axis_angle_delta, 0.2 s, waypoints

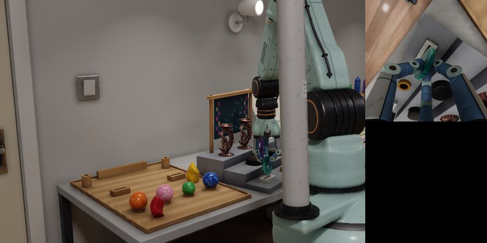R 323 -162 88, -3 -1 -100, 98 22 -3, 2, tips 0 -12 146, 5 5 145, -7 5 144. Base. Camera -535 857 469, 78 -60 -18, -62 -79 -2

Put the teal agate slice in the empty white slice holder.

position: 0.0 0.0 -0.5; rotation: -0.01 0.15 0.99 0.2; gripper: 1.6; thumb: 0.0 2.1 -1.3; index: -2.3 -1.7 -2.0; middle: 2.1 -1.3 -1.6
base: 0.0 0.0 0.0
